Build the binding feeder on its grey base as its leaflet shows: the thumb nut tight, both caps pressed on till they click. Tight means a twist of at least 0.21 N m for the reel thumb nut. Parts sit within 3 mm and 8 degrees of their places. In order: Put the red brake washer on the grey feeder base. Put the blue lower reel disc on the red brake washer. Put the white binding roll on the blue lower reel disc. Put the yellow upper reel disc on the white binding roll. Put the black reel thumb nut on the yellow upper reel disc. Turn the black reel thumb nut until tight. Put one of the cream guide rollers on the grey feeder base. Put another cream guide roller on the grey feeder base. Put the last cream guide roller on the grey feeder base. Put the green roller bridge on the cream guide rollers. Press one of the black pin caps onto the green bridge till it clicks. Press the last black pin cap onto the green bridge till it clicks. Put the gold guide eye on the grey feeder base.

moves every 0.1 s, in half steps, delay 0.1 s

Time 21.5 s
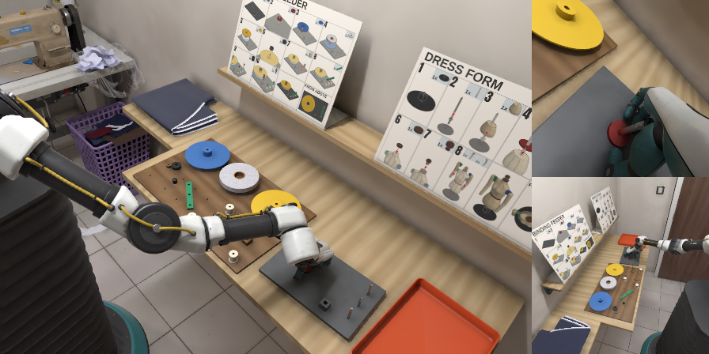C541 R543722422500600500556500583029t516516607i516577607m506544574r491540565l479539559e456651388

R495438499
R496430500
R494436501
R496450500
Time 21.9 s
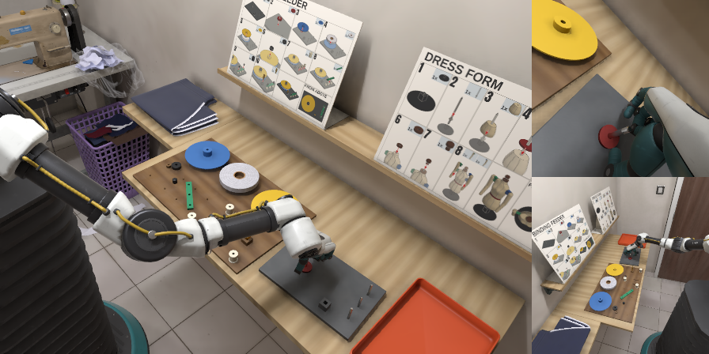C541 R543713421500600500556500583029t516516607i516577607m506544574r491540565l479539559e455649380

R496472500
hold
hold
R497496502
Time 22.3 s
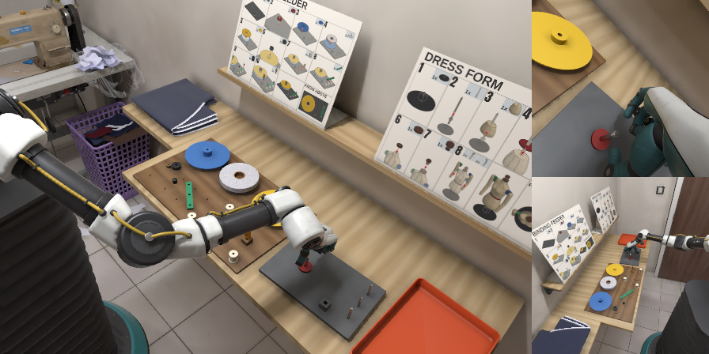C541 R543707421500600500556500583029t516516607i516577607m506544574r491540565l479539559e455647377

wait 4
R498496501
hold
hold
hold
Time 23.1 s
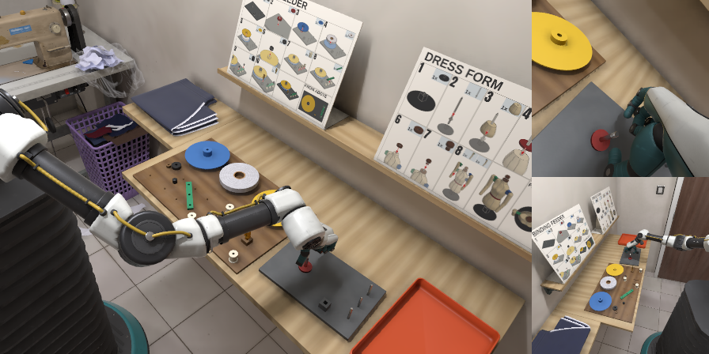C541 R543707422500600500556500583029t516516607i516577607m506544574r491540565l479539559e455647377

Ri500501501
Rt501499503i500504506m500500504
Rt502492512i501512515m499502521
Rt500482516i502522516m499523542
Rt497476512i504522509m500555544
Rt499482504i506510502m501553527
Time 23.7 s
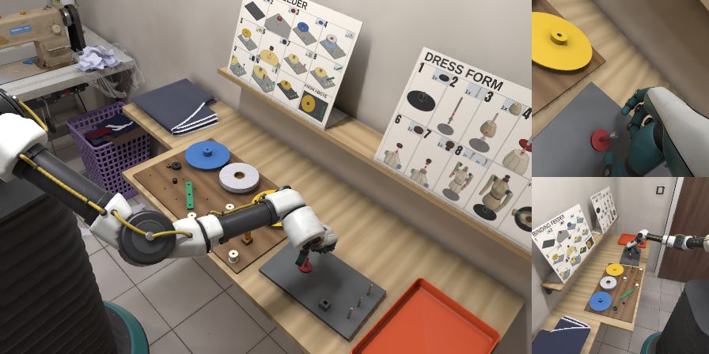C541 R543708422500600500556500583048t518507619i517593623m505547598r491540565l479539559e455647377

Rt499490500i506504500m501533508
Rt500496499m501517500
hold
Ri500501500
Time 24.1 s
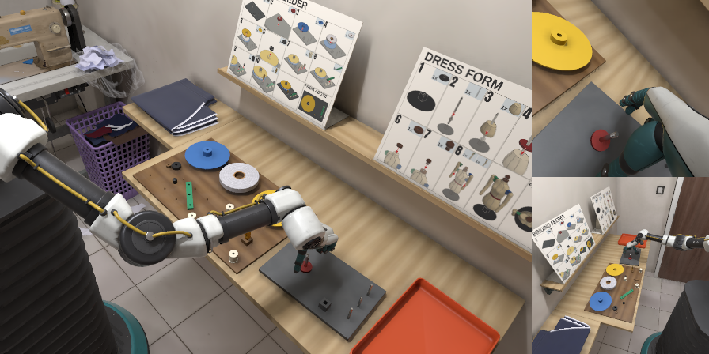C541 R543708422500600500556500583096t515488623i524605624m506601626r491540565l479539559e455647377

hold
R489496509500498500500t500516501i500485501m500488499
R476496527500494500500t500517501i500488501
R458494556499490498500t500514501i500488500m500488500
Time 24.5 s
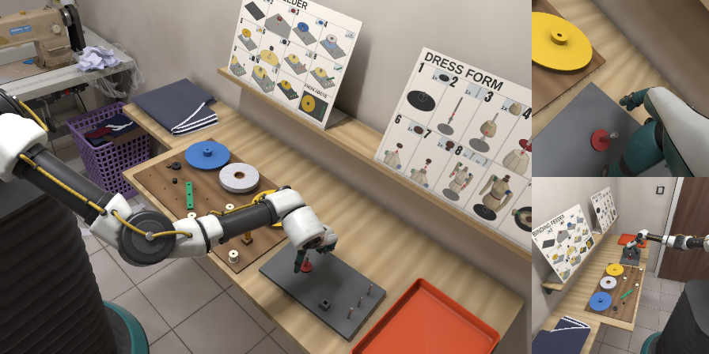C541 R543708422500600500556500583095t515492624i524602625m506603625r491540565l479539559e455647377

R443492581500486500500t500512500i500489500m500487501
R433492596500484500500t500507500i500488500m500488500
R428492603500482500500t500506500i500488500m500488500
R426494604500482500500t500504500i500496500m500495500
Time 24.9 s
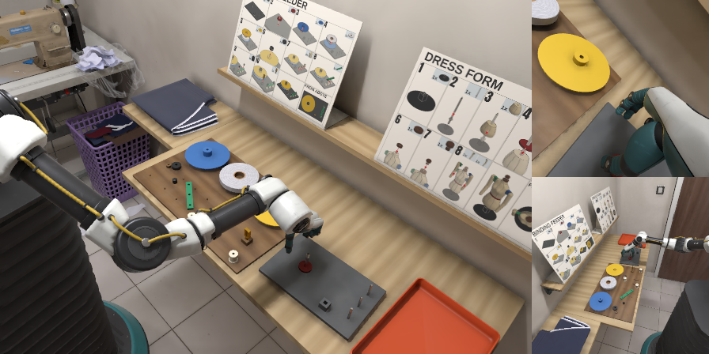C541 R535707433500600500550500586063t515509625i524586626m506588626r491540565l479539559e452651377

R426492604502482499500i500497500m500495500
R427492606502482499500t500503500
R428492603500482500500t500501500m500499500
R429492605501482502500t500505499i500496499m500497499r499501499l500500499
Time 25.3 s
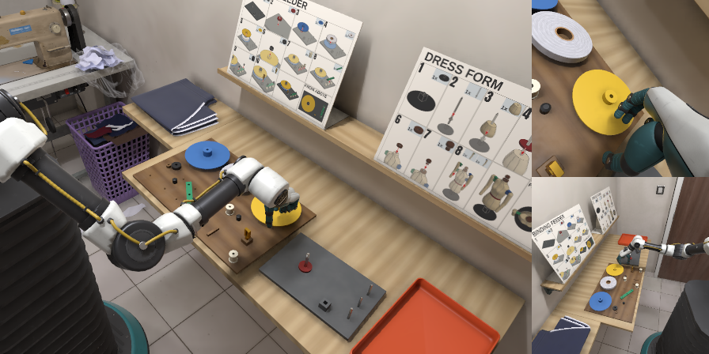C541 R521706452501600500540500592050t515514624i524579626m506579625r491540565l479539559e447660384

R428492603500482500500t500502500i500499500m500499500r499500500l500499500
R428492603500482500500t500506500i500497500m500497500r500500499l500500499
R428494603500482500500t500499500i500502500m500501500r500500501l500500501
R428494603500482500500i500501500m500501500
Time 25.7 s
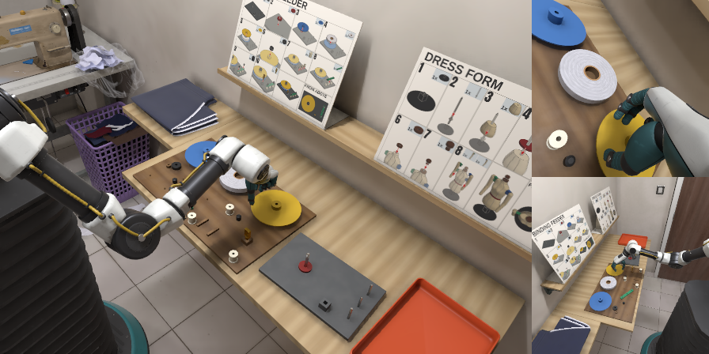C541 R506705474501600500527500596043t515518624i524576625m506576625r490540565l479539559e441668399

R428494603500482500500
R427492602500482500500
R428490603500482500500
R428492603500482500500
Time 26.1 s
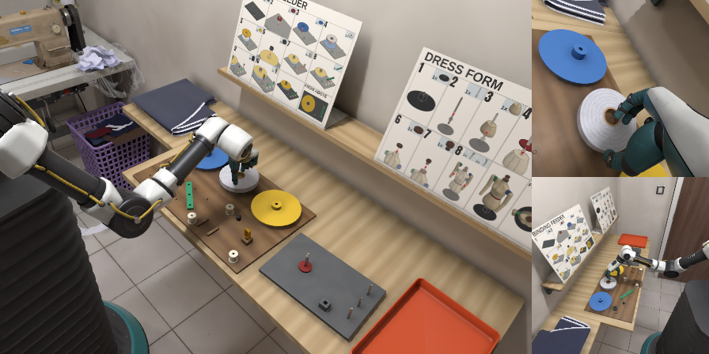C541 R492705494501600500516500599046t515516624i524577625m506577625r490540566l479539560e432672418

R427492602500482500500
R427492602500482500500
R427492602500482500500
R432494594500484500500
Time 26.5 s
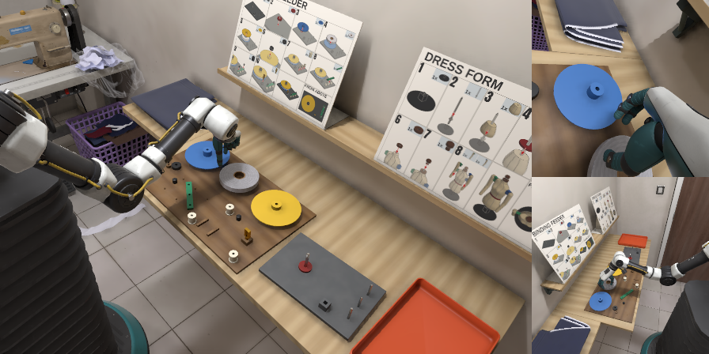C541 R478704513500600500504500600046t515516624i524577625m506577625r490540566l479539560e423670436

R441498582500486500500
R459512558502490499500
R479530528
R491534505
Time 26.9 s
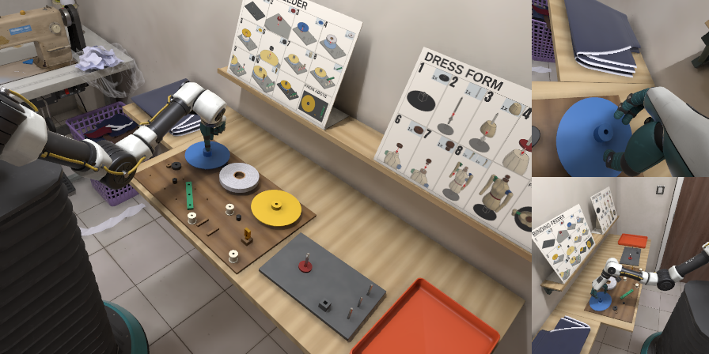C541 R467704529500600500494500600046t515516624i524577625m506577625r490540566l479539560e417665448

R497520499
hold
hold
hold
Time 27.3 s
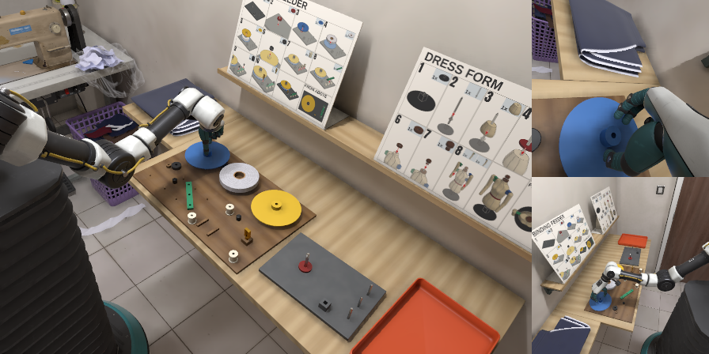C541 R466709530500600500493500600046t515516624i524577625m506577625r490540566l479539560e417665448

R497504499
R499514498
R499522498
R499520498t500505500i500495500m500495500
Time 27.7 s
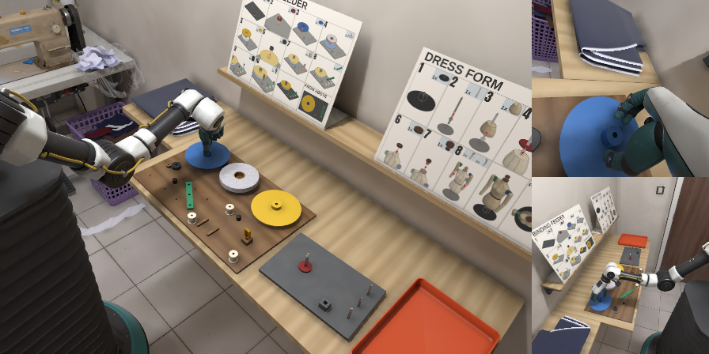C541 R466711530500600500493500600046t515516624i524577625m506577625r490540566l479539560e417665448

R497514499
R497506499t500505500i500495500m500495500
Rt500504500i500495500m500495500
Rt500503500i500495500m500495500
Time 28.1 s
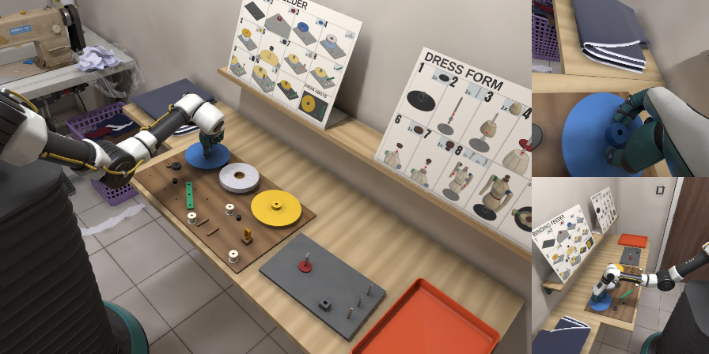C541 R467714530500600500493500600035t515521624i524571625m506572625r490540566l479539560e417665448

Rt500503500i500495500m500495500
Rt500504500i500495500m500495500
Ri500495500m500495500
Rt500504500i500495500m500495500
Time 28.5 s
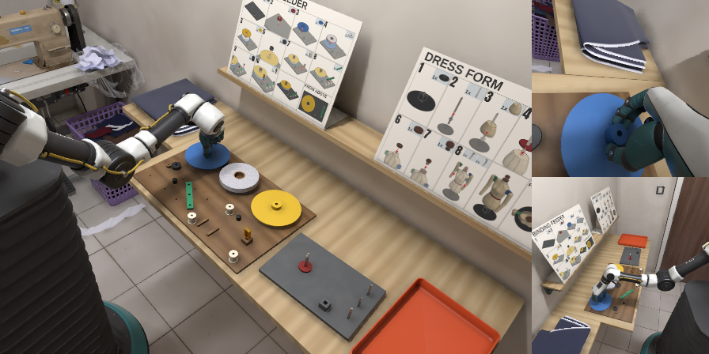C541 R467714530500600500493500600025t515525624i524565625m506565625r490540566l479539560e417665448

Rt500504499i499498499m500498499
Rt501515496i499494498m500494497r500500498l500500498
Rt502525492i498489496m499489495r500500497l501500497
R498498497t502527490i498487495m499487494r500500497
Rt502527490i498486495m499486494r500500497l501501497
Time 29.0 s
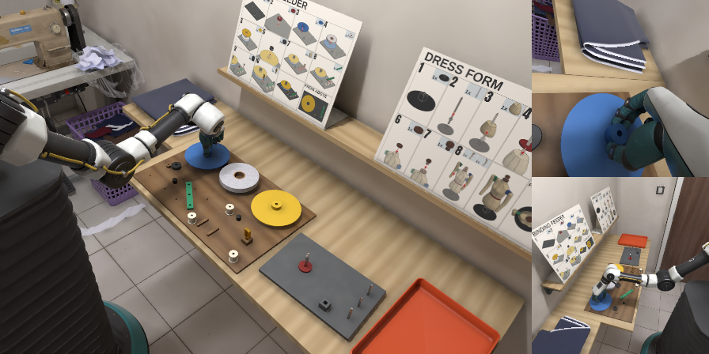C541 R467714530500600500493500600022t516527624i524564625m506564625r490540564l479539558e417665448

Rt502526491i498485495r500500497
Rr500500497l500500498
Rr500500497l500500498
hold
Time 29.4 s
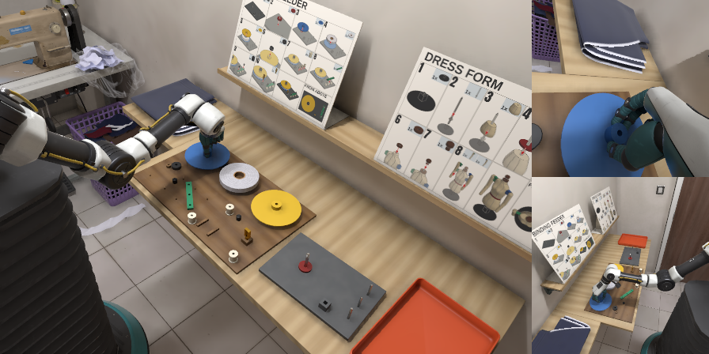C541 R467714530500600501493499600020t515528624i524564625m505563625r490540561l479540555e417665448

R499488498r500501497l500501498
R498470497
R504456491
R508454482r500501499l500501498
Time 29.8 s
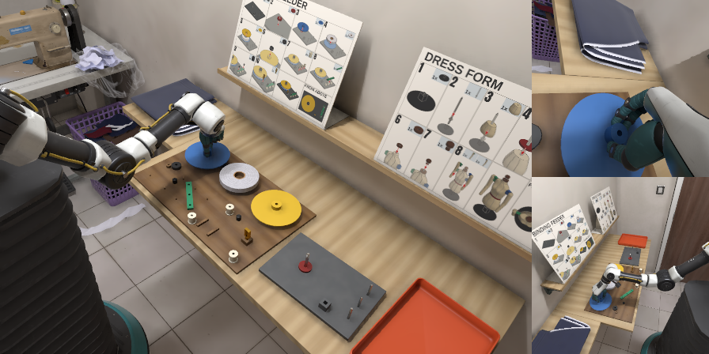C541 R467713530500600500493500600020t515528624i524564625m505563625r490541557l478541553e417665448

R518462467498504501500
R531474450498510501500
R545482430500516500500m500488495r499502499
R557484414500518500500
